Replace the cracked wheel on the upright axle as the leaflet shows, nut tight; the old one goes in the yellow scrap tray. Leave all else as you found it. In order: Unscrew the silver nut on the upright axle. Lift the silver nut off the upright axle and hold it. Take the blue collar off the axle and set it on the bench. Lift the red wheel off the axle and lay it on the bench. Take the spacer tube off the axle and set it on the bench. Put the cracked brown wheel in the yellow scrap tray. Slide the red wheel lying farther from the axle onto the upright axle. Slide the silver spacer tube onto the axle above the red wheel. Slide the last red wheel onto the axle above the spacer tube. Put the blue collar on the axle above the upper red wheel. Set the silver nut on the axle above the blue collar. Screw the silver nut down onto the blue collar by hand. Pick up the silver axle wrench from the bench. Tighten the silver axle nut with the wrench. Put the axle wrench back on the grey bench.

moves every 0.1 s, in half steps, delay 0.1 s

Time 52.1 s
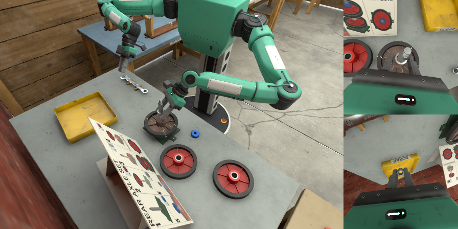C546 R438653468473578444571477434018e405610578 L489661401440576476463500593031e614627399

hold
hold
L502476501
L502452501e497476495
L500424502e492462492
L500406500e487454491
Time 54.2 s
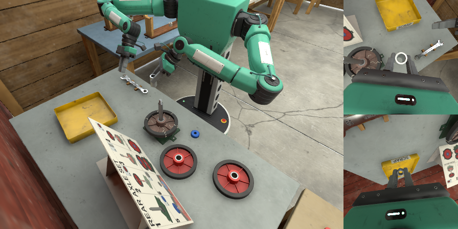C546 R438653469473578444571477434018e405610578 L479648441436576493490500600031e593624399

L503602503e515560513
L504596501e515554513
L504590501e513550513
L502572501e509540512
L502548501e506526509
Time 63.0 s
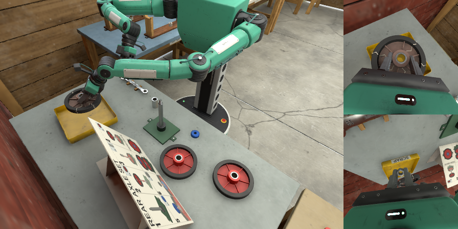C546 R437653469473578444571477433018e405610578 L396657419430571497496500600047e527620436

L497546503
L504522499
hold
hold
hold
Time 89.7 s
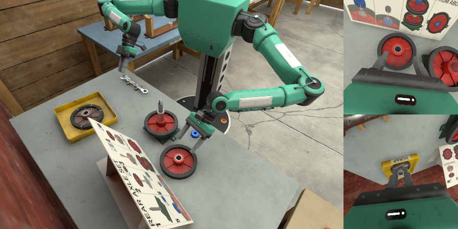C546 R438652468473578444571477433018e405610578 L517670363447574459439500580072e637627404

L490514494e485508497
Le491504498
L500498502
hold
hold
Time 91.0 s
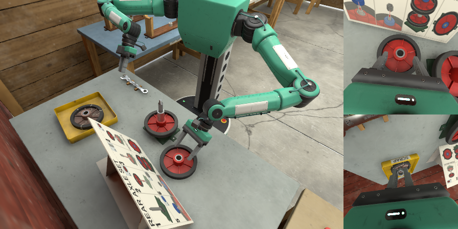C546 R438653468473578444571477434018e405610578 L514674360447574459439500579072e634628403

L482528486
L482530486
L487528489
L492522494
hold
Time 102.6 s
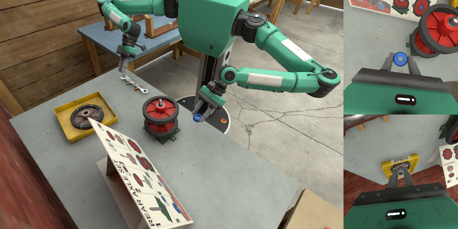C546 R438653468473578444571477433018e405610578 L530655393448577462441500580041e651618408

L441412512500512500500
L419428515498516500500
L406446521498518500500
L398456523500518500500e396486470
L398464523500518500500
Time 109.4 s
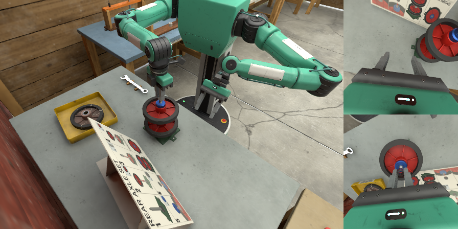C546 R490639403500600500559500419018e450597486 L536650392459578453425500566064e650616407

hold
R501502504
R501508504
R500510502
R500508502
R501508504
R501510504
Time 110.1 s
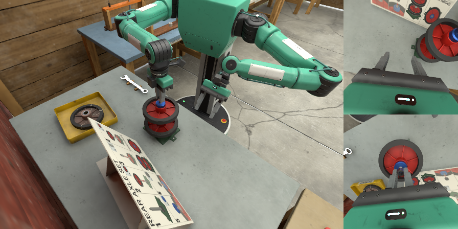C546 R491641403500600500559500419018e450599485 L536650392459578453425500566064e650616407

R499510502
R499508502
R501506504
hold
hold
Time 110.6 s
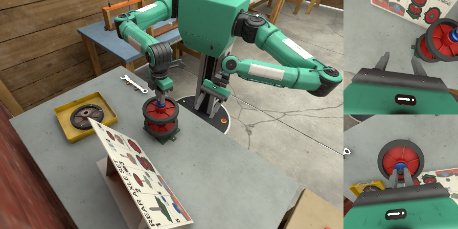C546 R491643403500600500559500419018e450600486 L536650392459578453425500566064e650616408

R501502504500544500500
R501502504500590500500
R501502504500610500500
R501502504500608500500
R501502504500608500500
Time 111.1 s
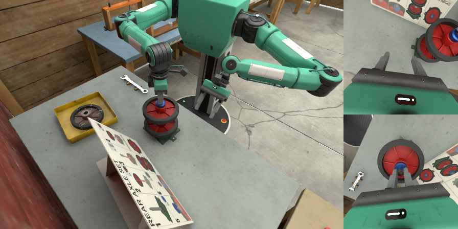C546 R491643403500600500503500400018e450600486 L536650392459578453425500566064e650616407

R500502502500610500500
R500502502500612500500
R500502502500610500500
R501502504500610500500 L499498502
R501502504500608500500
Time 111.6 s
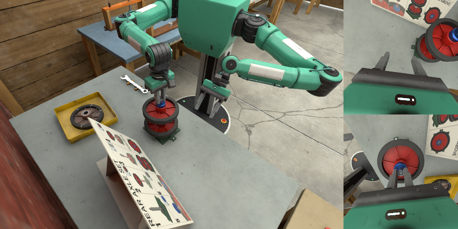C546 R491643403500600500417500444018e450600485 L536650392459578453425500566064e650616408

R501502504500608500500
R500502502500610500500
R500502502500612500500
R500502502500610500500
R500502502500610500500
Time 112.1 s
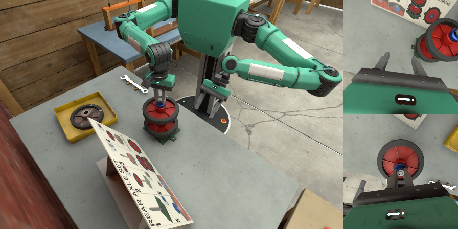C546 R491643403500600500407500538018e450600486 L536650392459578453425500566064e650616407

R501502504500612500500
R501502504500610500500e503510497
R501502504500610500500
R501502504500610500500
R501502504500610500500
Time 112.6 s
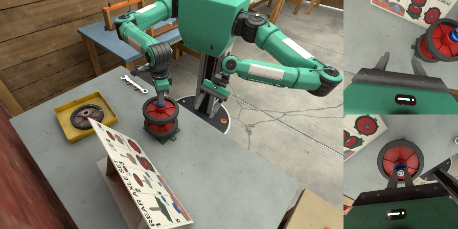C546 R491643403500600500482500598018e450601486 L536650392459578453425500566064e650616407

R501502504502608500500
R501502504502602500500
R501502504500566500500
hold
hold
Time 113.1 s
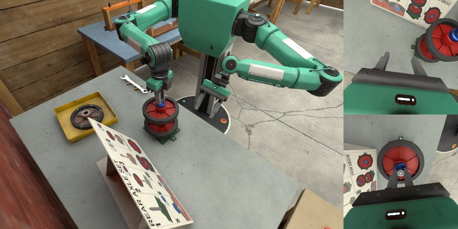C546 R491643403500600500557500582018e450602485 L536650392459578453425500566064e650616407

R501502504500502500500
hold
hold
R499498502
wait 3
R501498504500500500512
hold
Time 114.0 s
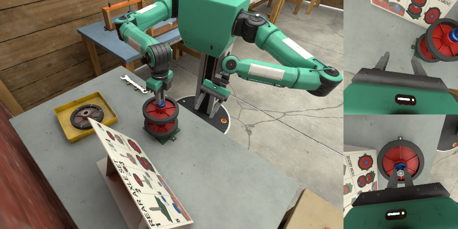C546 R491643403500600500557500582018e450602485 L536650392459578453425500566064e650616407

hold
R499498502
R499498502500496500500
R499500504500464500500
R501502504500422500500
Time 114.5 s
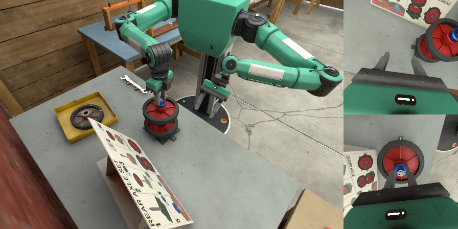C546 R491643403500600500556500583030e450602485 L536650392459578453425500566064e650616407

R500500502500396500500
R500498502500390498500
R499498504500390498500
R499498504498390500500
R499498502498390500500
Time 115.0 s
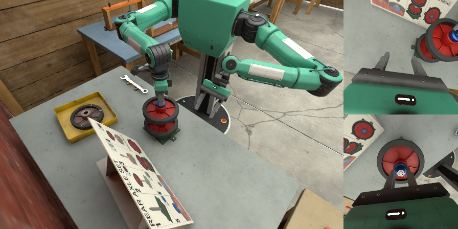C546 R491644403500600501474500597030e450601485 L536650392459578453425500566064e650616407

R500498502500390500500
R500498502500390500500
R501498504500390500500
R499498504500388500500
R499498504500392498500
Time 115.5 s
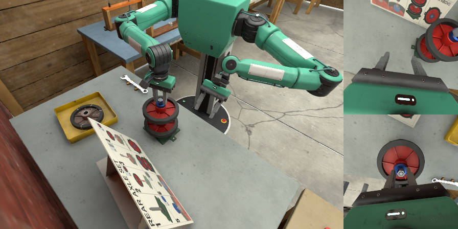C546 R491644403500600501402500519030e450600485 L536650392459578453425500566064e650616407

R499498502500390498500
R500498502498388499500
R500498502498390500500
R499498504500390500500
R499498504500390500500
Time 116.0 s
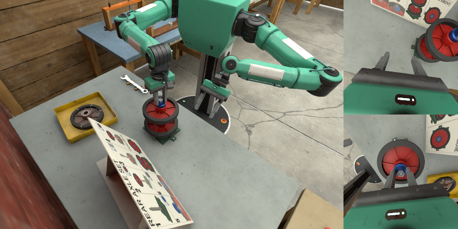C546 R491644403500600500424500435030e450599486 L536650392459578453425500566064e650616407

R501498504500388500500
R500498502500390500500
R499498502500390500500
R499498504500390500500
R499498504500390500500
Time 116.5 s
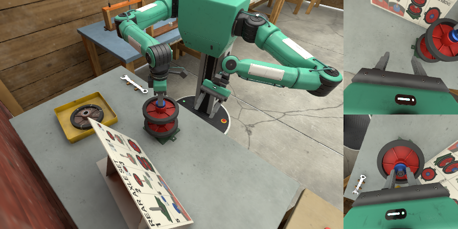C546 R491644403500600500525500403030e450599486 L536650392459578453425500566064e650616407

R500498502500390500500
R500498502500392500500
R501498504500390500500
R499496504500392500500
R499496502500426498500
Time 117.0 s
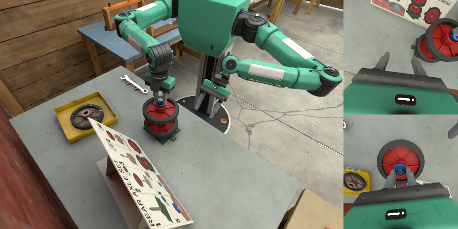C546 R491644403500600500591500460030e450598486 L536650392459578453425500566064e650616407

R499498502500470500500
R501500504500494500500
R501498504500500500470
hold
hold
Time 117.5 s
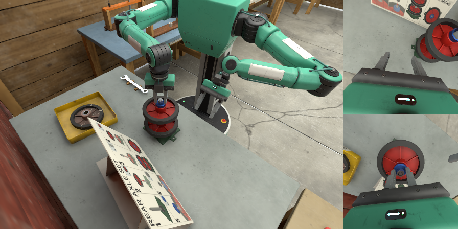C546 R491644403500600500600500492019e450598486 L536650392459578453425500566064e650616407

hold
R500496502500504500500
R500498502500536500500e504510499
R500498502500578500500
R500498502500604500500
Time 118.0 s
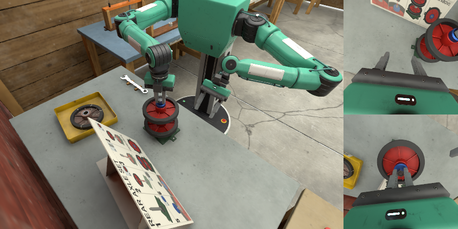C546 R491644403500600500597500474018e450599486 L536650392459578453425500566064e650616407

R500498502498610500500
R500498502498610500500
R500498502500610500500
R500498502500608500500
R500498502500610500500
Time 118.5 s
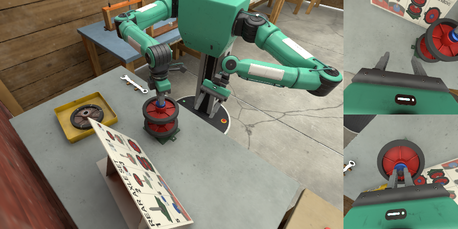C546 R491644403500600500531500405018e450599486 L536650392459578453425500566064e650616408

R501498504500612500500
R501498504500610500500
R501498504500610500500
R501498504500610500500
R501498504500610500500
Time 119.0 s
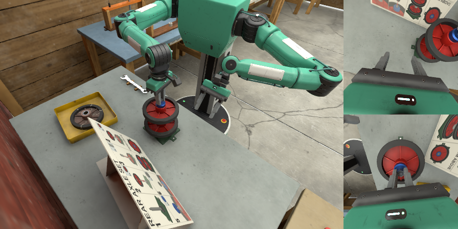C546 R491644403500600500429500430018e450599486 L536650392459578453425500566064e650616408

R501498504500610500500e503510497
R501498504500610500500 Le498502499
R501498504500610500500
R501498504502610500500
R501498504500610500500
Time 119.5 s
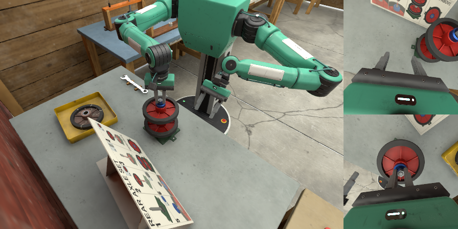C546 R491644403500600500401500513018e450602486 L536650392459578453425500566064e650616407

R501498504500610500500
R501498504502608500500
R501498504500610500500
R501498504500610500500
R501498504500610500500
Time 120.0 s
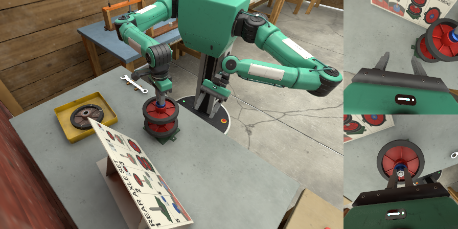C546 R491644403500600500458500591018e450602486 L536650392459578453425500566064e650616407

R501498504500610500500
R501498504500610500500
R501498504500608500500
R501498504500572498500
R501496504500532498500
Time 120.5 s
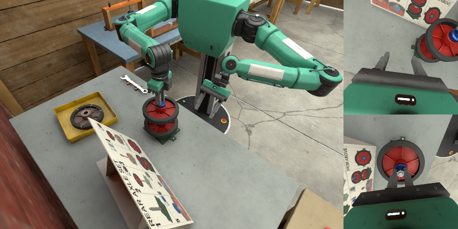C546 R491644403500600500552500585018e450603485 L536650392459578453425500566064e650616407

hold
hold
R501496504500498500512
hold
hold
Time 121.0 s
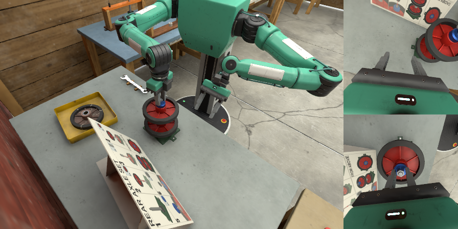C546 R491644403500600500557500582030e450603485 L536650392459578453425500566064e650616407

hold
R496500501500498500500
R499500502500464500500
R501498504500422500500
R501496504500398500500
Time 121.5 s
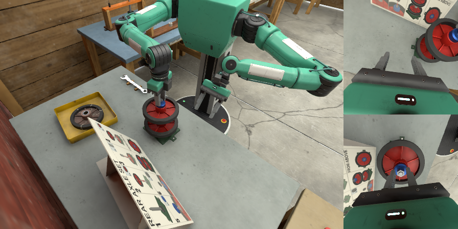C546 R491644403500600500533500595030e450602485 L536650392459578453425500566064e650616407

R499498502500390498500
R499498502500390498500
R499498504500390500500
R501498504498390500500
R500498502498392500500
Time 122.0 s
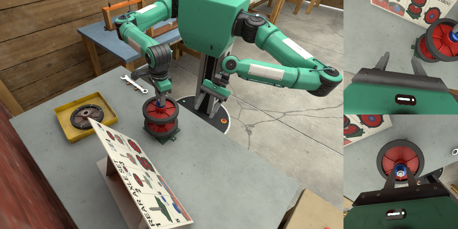C546 R491644403500600501446500584030e450601485 L536650392459578453425500566064e650616407

R499496502500392500500
R499496502500390500500
R501498504500390500500
R501498504500390500500
R500498502500390498500
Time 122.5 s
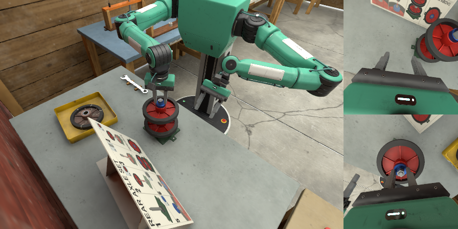C546 R491644403499600501401500489030e450600485 L536650392459578453425500566064e650616407

R499498502500390498500
R499498504500390500500
R499498504498392500500
R501498504500390498500
R499498502500390500500
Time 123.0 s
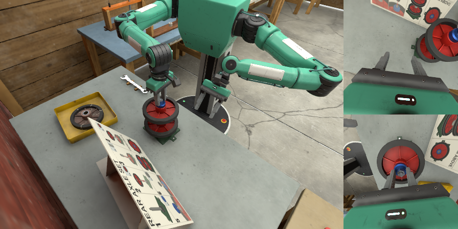C546 R491644403500600500456500410030e450600486 L536650392459578453425500566064e650616407

R499498502500390500500
R501498504500392500500
R501498504500390500500
R499498502500390500500
R499498502500390500500
